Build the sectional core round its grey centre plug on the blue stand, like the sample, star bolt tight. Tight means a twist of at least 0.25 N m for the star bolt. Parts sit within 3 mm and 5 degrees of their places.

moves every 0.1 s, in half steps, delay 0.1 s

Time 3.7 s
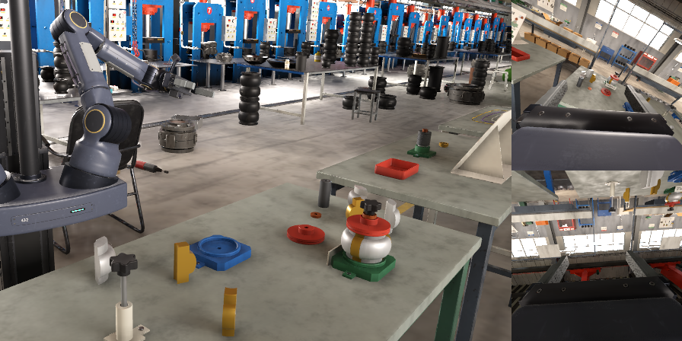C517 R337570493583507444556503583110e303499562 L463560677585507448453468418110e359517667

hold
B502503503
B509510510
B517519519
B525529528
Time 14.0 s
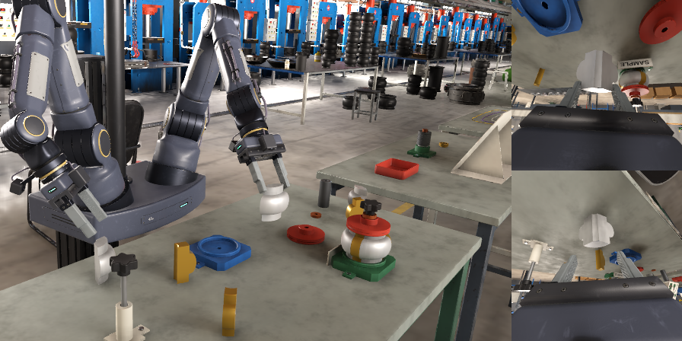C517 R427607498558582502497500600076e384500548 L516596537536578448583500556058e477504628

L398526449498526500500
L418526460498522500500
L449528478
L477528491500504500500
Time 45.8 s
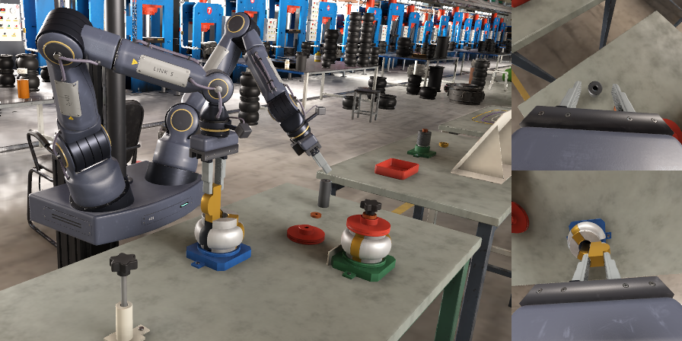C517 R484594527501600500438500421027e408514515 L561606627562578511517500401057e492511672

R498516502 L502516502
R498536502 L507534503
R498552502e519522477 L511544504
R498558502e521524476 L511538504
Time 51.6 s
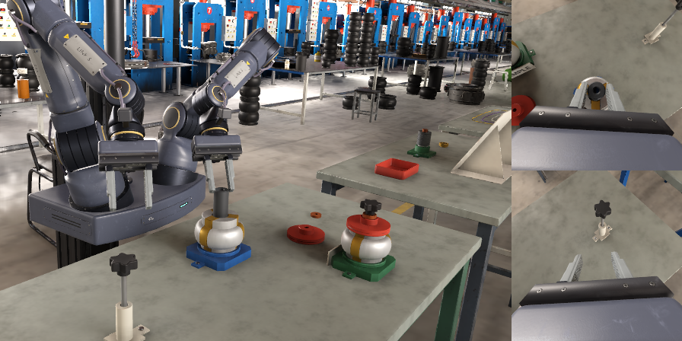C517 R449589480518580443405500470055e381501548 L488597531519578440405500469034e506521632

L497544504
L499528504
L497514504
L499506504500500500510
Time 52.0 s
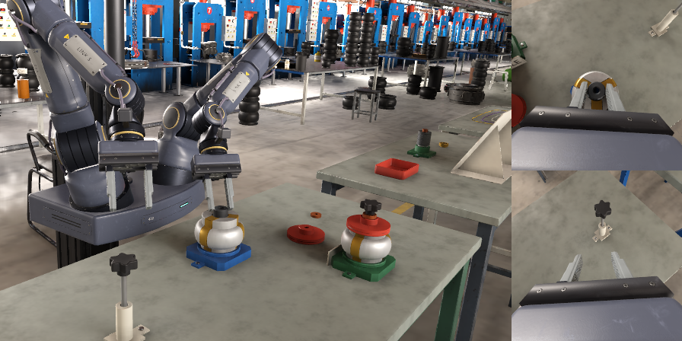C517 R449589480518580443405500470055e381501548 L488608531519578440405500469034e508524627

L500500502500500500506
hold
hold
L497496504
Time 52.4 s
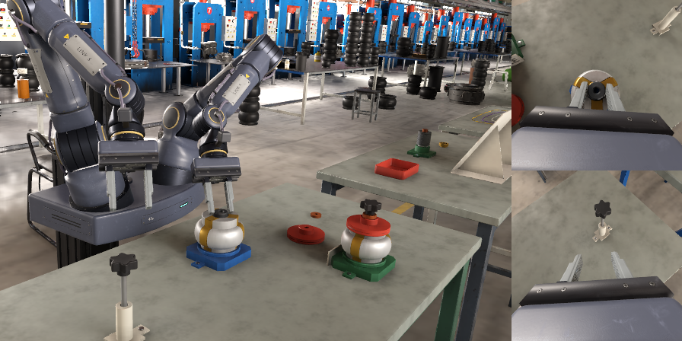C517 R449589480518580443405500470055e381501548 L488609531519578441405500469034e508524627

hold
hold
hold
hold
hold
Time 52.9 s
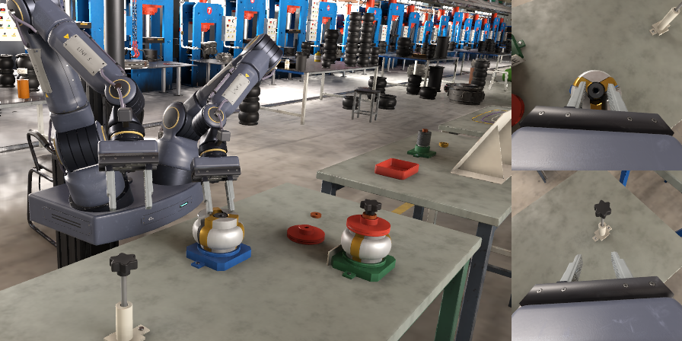C517 R448589480518580443405500470055e381501548 L488608531519578440405500469040e508524627

hold
hold
hold
hold
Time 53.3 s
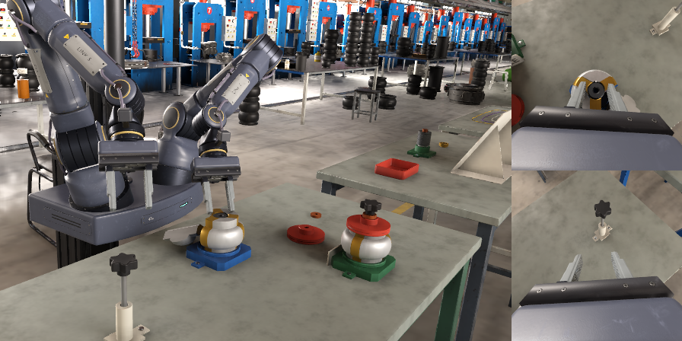C517 R449589480518580443405500470055e381501548 L488609531519578440405500469040e508524627

hold
hold
hold
hold
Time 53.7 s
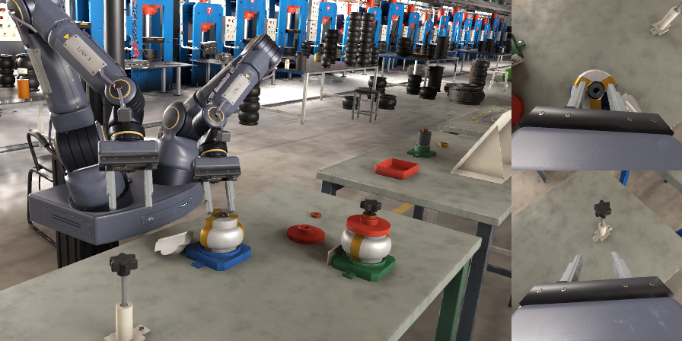C517 R449589480518580443405500470055e381501548 L488609531519578440405500469040e508524627

hold
hold
R520484520498492500509 L516482521498492500500
R546474544498480500500 L534466543498482500515e494476550
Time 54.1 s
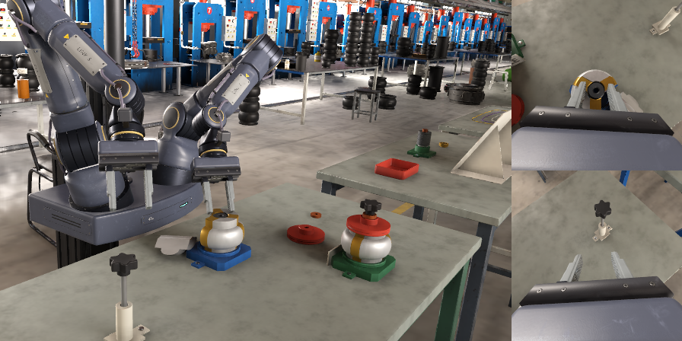C517 R450588481519580443405500468055e381501548 L489608532520578441405500467040e508523629

R572482569498470500500 L559470573500472500500e491470569
R588502582500466500500 L575488594500464500500e487470579
R597518590500462500500 L587498607500460500500e480470582
R597524590500462498500 L585502606500460500500e477474577
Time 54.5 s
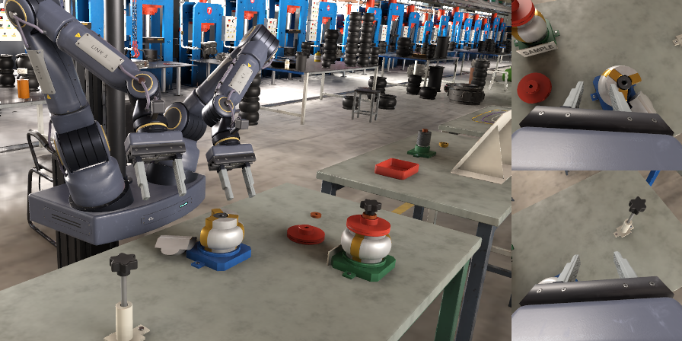C517 R467588497532579448416499446064e382502542 L504604551534577447416500446055e505517645

R595528590500462498500 L585502606500458500500e472476572
R595532590500462498500e565532407 L585502608502458500500e469478567
R593532587498464498500e579538409 L583500606502460500500e466482561
R593532587498464498500 L583502606500460500500
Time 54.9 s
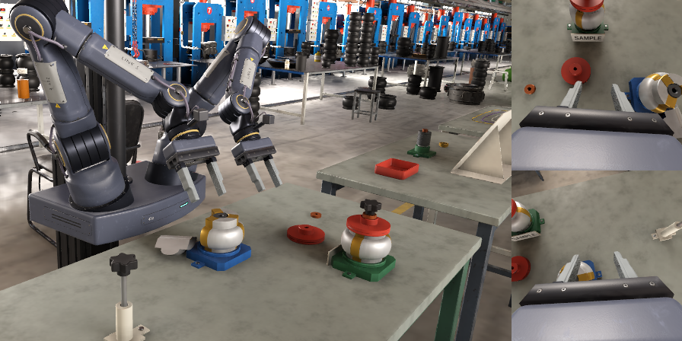C517 R485594514544579458431500428064e391506529 L520604570546578458433500426055e500513656

R594534592500462498500 L585502608500460498500
R591534589500462500500 L583502608500460498500
R593536589500462500500 L582502610500460500500
R589536587498464498500e605552476 L579502607500460500500
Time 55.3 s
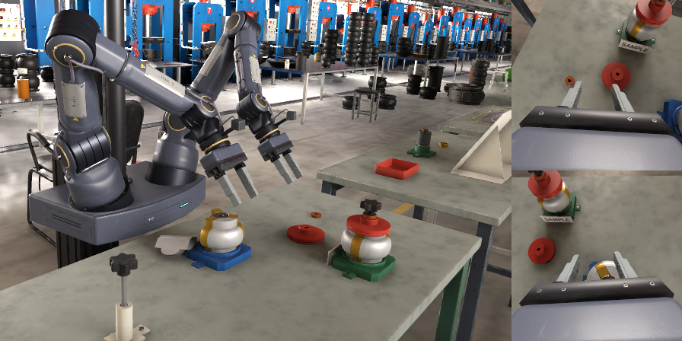C517 R508602535555579473456500410064e418517514 L540605596558578475461499408055e490509669

R589536589500464498500e603556485 L581506606502460500500
R589536589500462498500e599558495 L580514601502460500500
R591538587500462498500 L570530581500464498500
R587540584500464498500 L554544555500472498500
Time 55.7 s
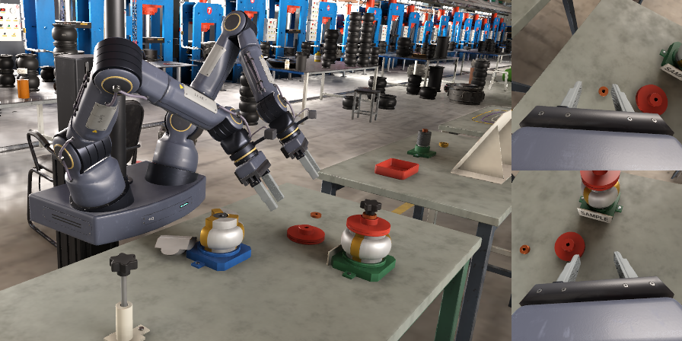C517 R524609552561578486478500402064e435527512 L555608615562578491486500401055e489509672

R576536572500468498500 L535544527500484500500
R559532554500474498500 L518534510
R537530532500484498500 L504518501500498498500
R522528512
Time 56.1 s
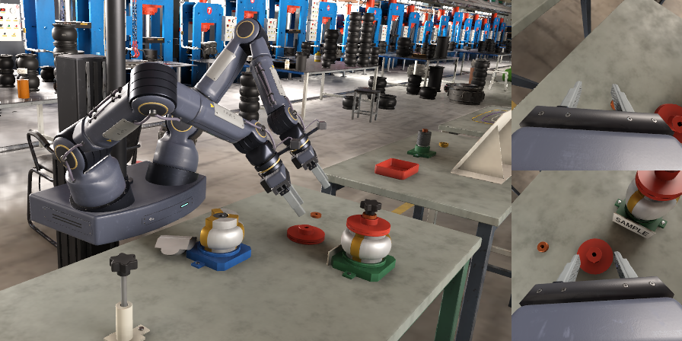C517 R540618566562578500500500400064e451537516 L562617621562578497496500400055e498514671

R508516502
R500504498
hold
hold
hold
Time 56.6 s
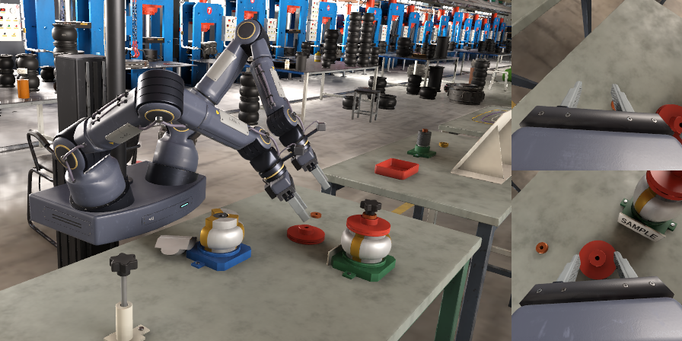C517 R542621567563578500501500400064e455541517 L562617620563578497496500400055e499515670

hold
R496498497 L496498497
hold
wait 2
R504516501e511518496
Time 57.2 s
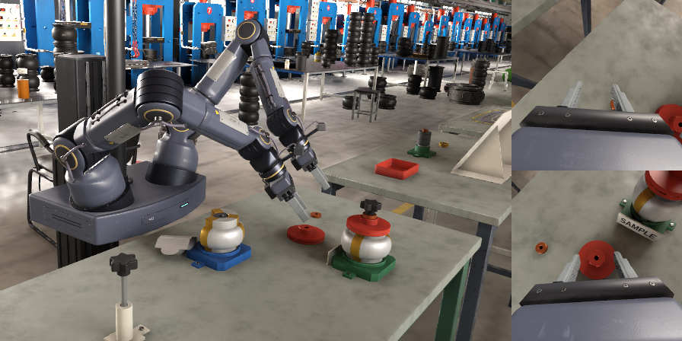C517 R542621567563578500501500400064e454541517 L562617620563578497496500400055e499515670

R510534502
R510542502
R509538504
R506528501
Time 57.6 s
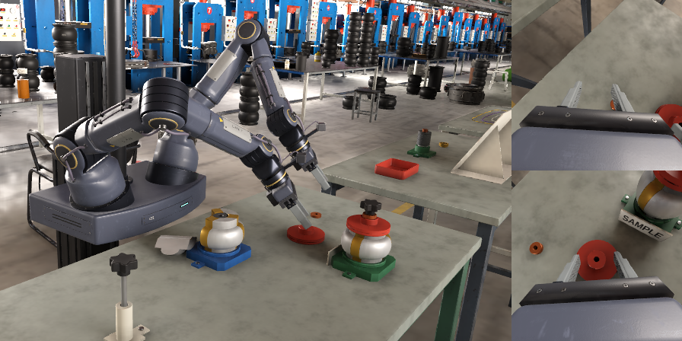C517 R544628567563578500501500400064e459546517 L562617620563578497496500400055e499515670

R502516500
R500506500
hold
hold
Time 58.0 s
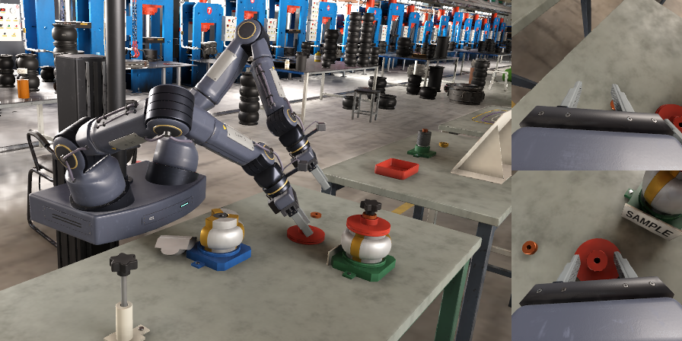C517 R545631567563578500501500400064e460548518 L562617620563578497496500400055e499515670

R496498499500500500464
hold
hold
hold
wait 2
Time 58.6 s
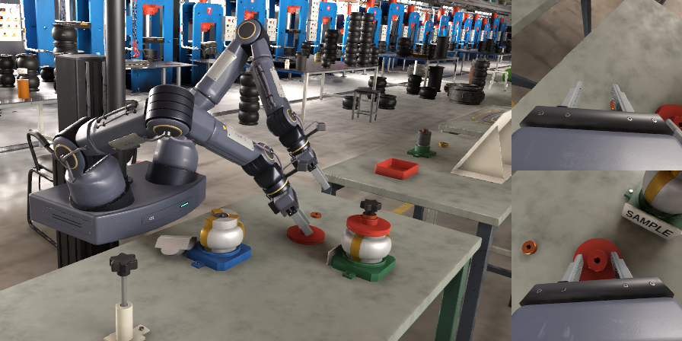C517 R545631567563578500501500400045e460548518 L562617620563578497496500400055e499515670

hold
hold
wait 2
R496470497500504500500
R491438494500512500500
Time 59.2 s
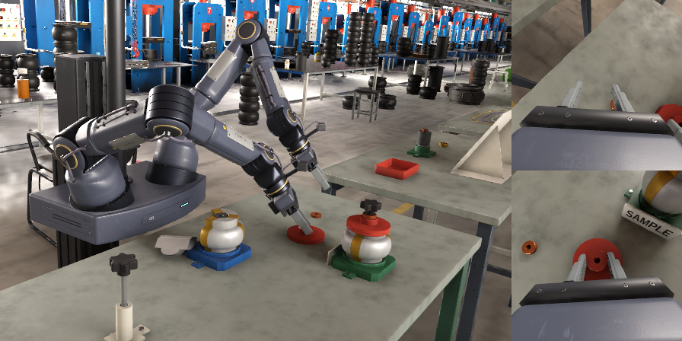C517 R544630567562578500499500400039e459547518 L562617620563578497496500400055e499515670

R475406483500520498500
R453396470500528498500e447434498 L493498497
R431404456498532498500 L480500478
R417418447498534498500 L464504454e524514482
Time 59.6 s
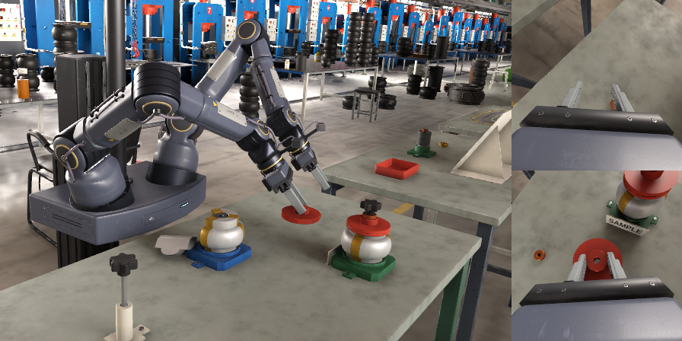C517 R538613563562578490484500401039e453537518 L561617619563578497496500400055e499515670

R408436441500534498500 L453512436
R402446436500534498500 L451520429
R398456435500534500500 L469528451
R395462435500534500500e404452502 L490532478
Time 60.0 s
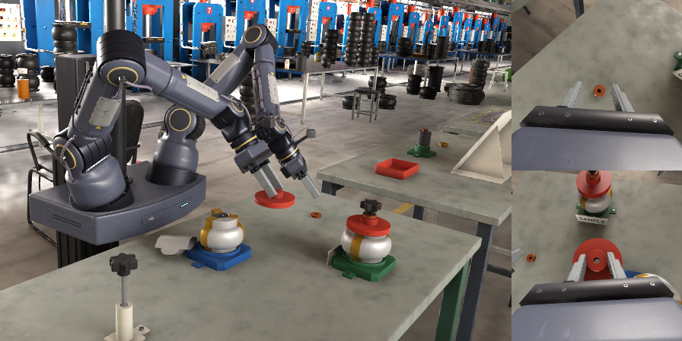C517 R516600548557578474458500409039e430520517 L552621606563578497496500400055e507520662

R394468437500534500500 L503522496
R393476434498534500500
R405494443498530500500
R425512455498524500500
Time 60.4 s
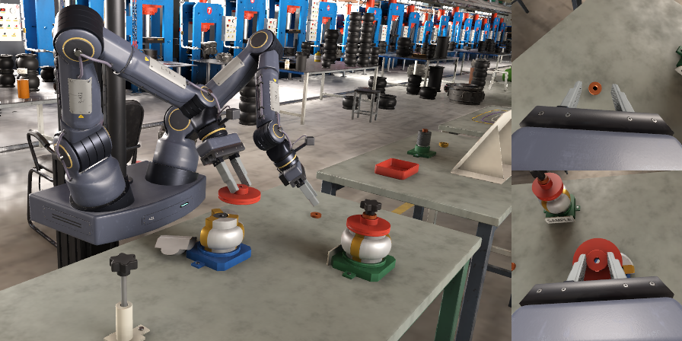C517 R495596535549578461438500422039e410511520 L553624605563578498496500400055e510522660

R458526474500516500500
R482530488
R496518499
hold
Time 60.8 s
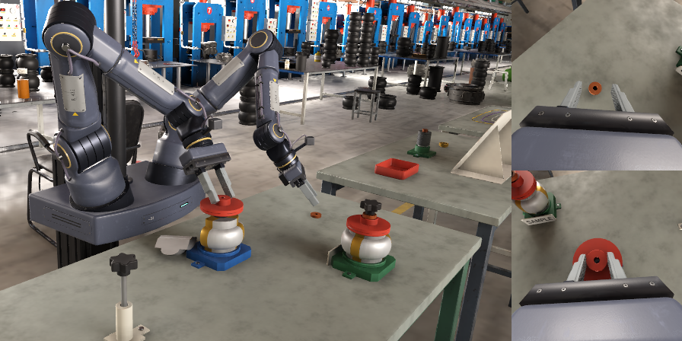C517 R490602531546578458433500426039e409511520 L553624605563578498496500400055e510522660

R497496504
hold
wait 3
L500500502
R498496502498500498500
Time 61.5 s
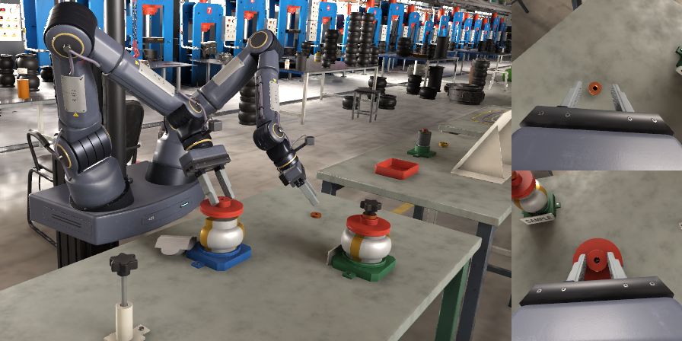C517 R490602532546578458433500426039e410511520 L553624605563578497496500400055e510522660

hold
hold
hold
R491472494500504500500
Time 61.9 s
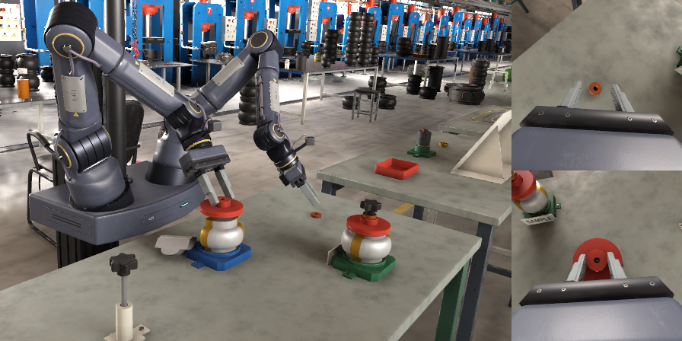C517 R490602532547578457433500426039e410511520 L553624605563578497496500400055e510522660

R477448481500510500500
R450444452500520500500
R425456424498526500500
R412466409498530500500
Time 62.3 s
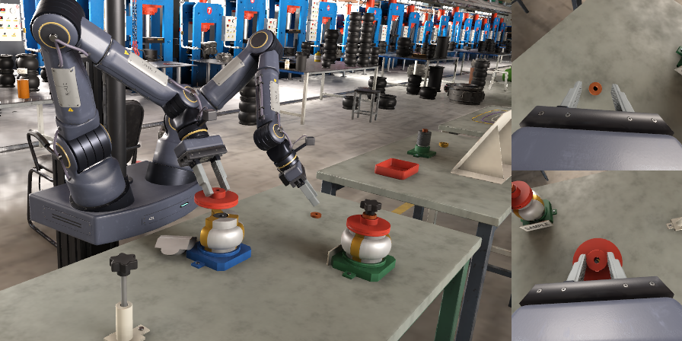C517 R483594524542578453426500433039e394505529 L553624605563578497496500400055e510522660

R406470406498532498500
R408472407500534500500
R408472409500534500500
R416478416498530500500
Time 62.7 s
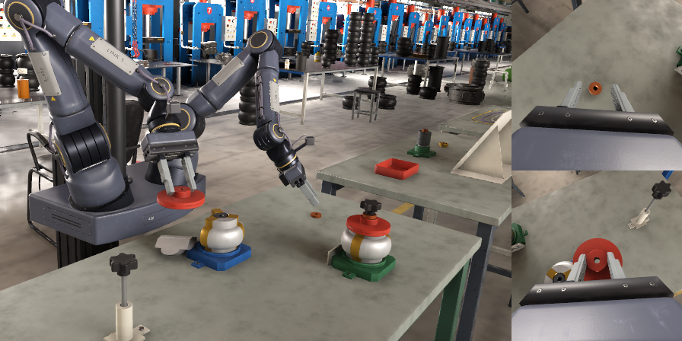C517 R466589507532578446414500450039e381502544 L553624605563578497496500400055e510522660

R426484429498524500500
R447494449498518500500
R465502469500512500500
R480504486500506500500 L498498502
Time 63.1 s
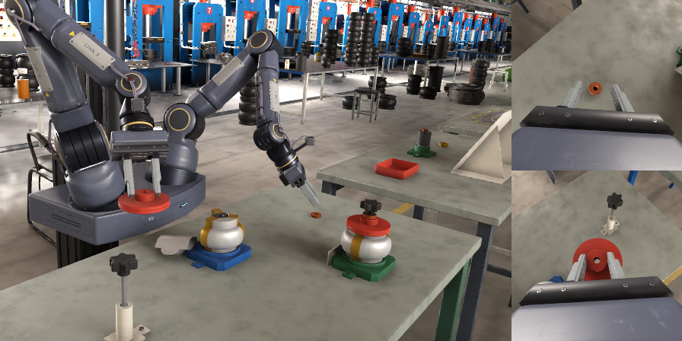C517 R451587490521578441406500467039e377501553 L553624605563578497496500400055e510522660

R493500497
hold
hold
hold
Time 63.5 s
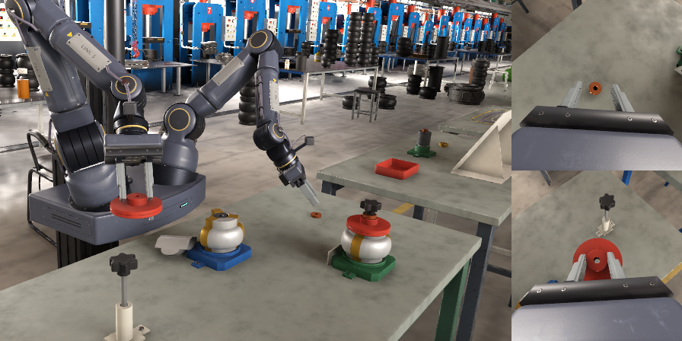C517 R449588489520578441405500469039e377501553 L553624605563578497496500400055e510522660

hold
hold
R499494504
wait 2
R500496502
hold
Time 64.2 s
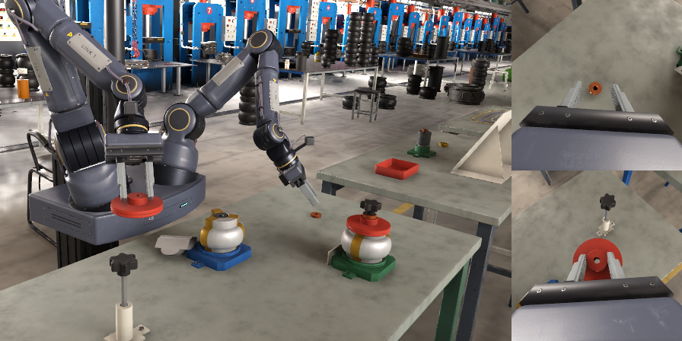C517 R449587489520578441405500469039e377501553 L553624605563578497496500400055e510522660

B497496497
R498496502 B491486489
B482473480
B476463473
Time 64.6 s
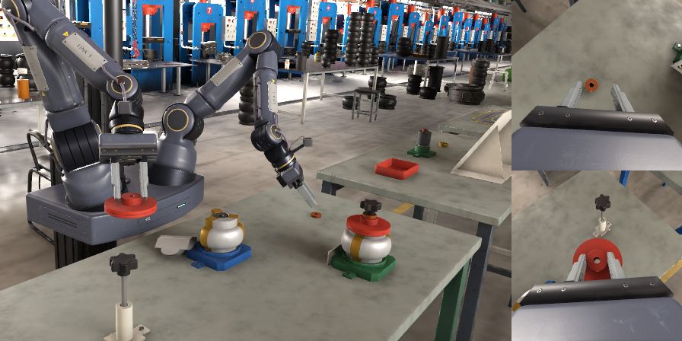C517 R441587486518578440404500471039e369501551 L547625599563578495493499400055e505522655

B475463473
B480470477
B489484487
hold
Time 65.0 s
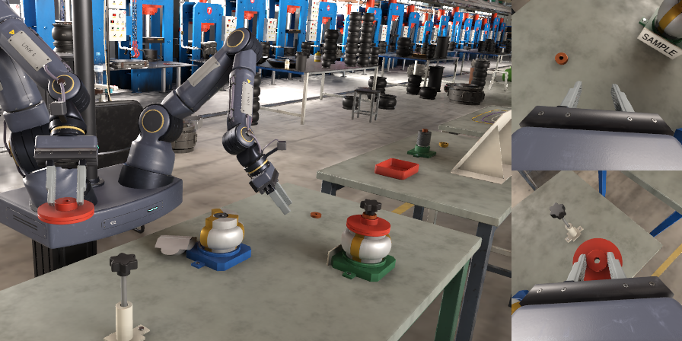C517 R416588477515578439403501478039e352501548 L530624583563577492487500401055e494522642

hold
hold
hold
hold
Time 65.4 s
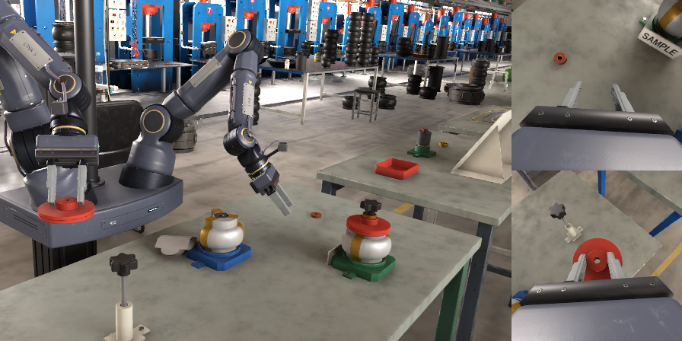C517 R419588478514578439403500477039e352501548 L532625584562578492487500401055e494522643

hold
hold
L489468496500502500521
L474436489502504498500
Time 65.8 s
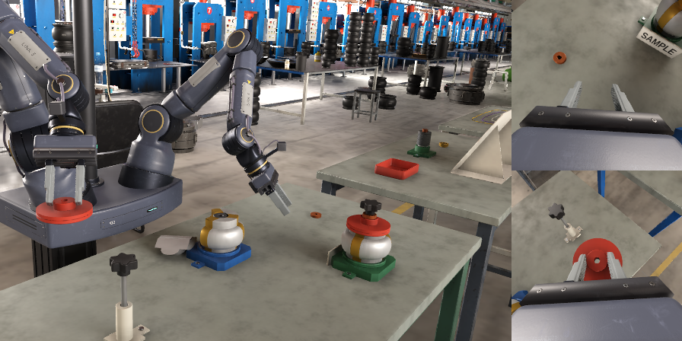C517 R418588478514578439403500478039e352501548 L532624584562578492487500401055e494522643

L444424475504506499500
L418434462504506499500
L404450451504506499500
L396464447504506499500
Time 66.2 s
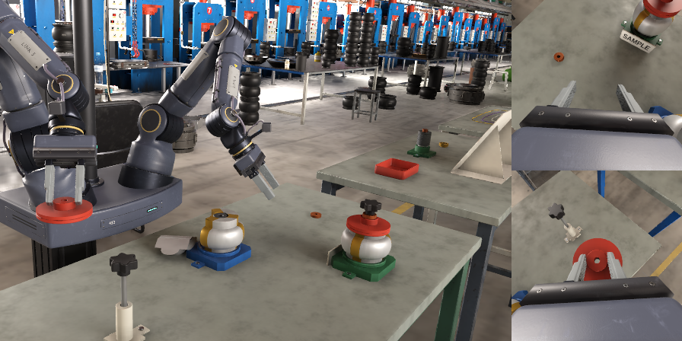C517 R418588478514578439403500478039e352501548 L516608575563577491482503402076e484513641

L392476446504506499500e499500441
L388484446504506499500e502506427
L390490446504506499500e496510416
L388492446503506496500e488512406
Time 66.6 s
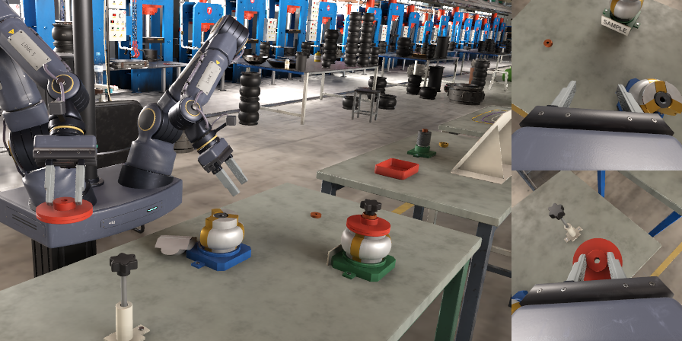C517 R418588478514578439403500478039e352501548 L493604563563577491478507403076e483514626

L390498446503506496500
L391502444504506499500
L393506444504506499500
L391512444504506499500
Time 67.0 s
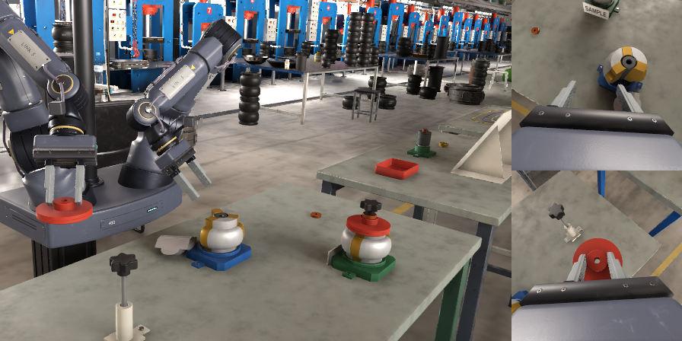C517 R418588478514578439403500478039e352501548 L469605551565576490474510404076e477517604

L397526443504506499500e449538396
L409540446502506498500e448546402
L439554456502506498500e458548421
L469564470502506498500e475544440
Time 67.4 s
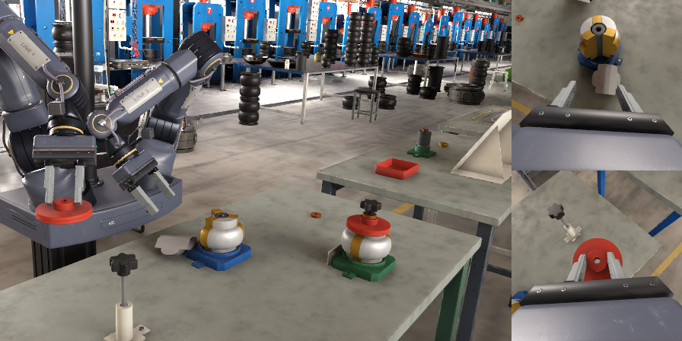C517 R418588477514578439403500478039e352501548 L452611540565575490470513405076e468524587

L496556487
L507540495
L506520501
L502506502
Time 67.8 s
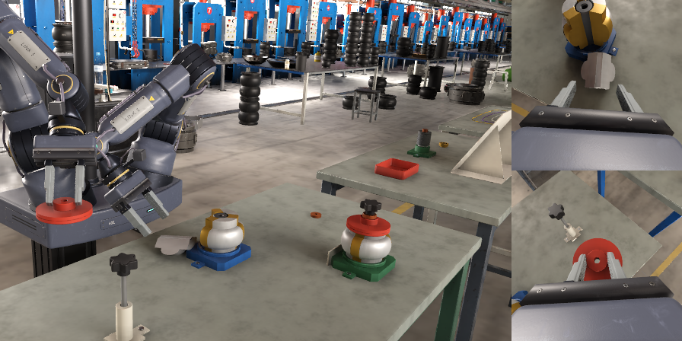C517 R418588478514578439403500478039e352501548 L451622537565575489469514406076e465531578

hold
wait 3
L501498504
hold
L501498504
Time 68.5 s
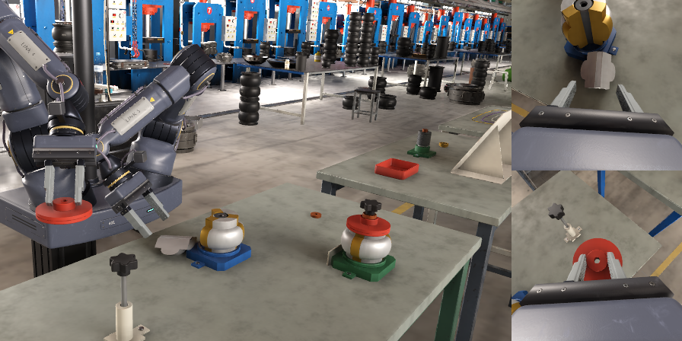C517 R418588477514578439403500478039e352501548 L451622537565575489468514406076e465531578

hold
hold
L506516501
L512534500
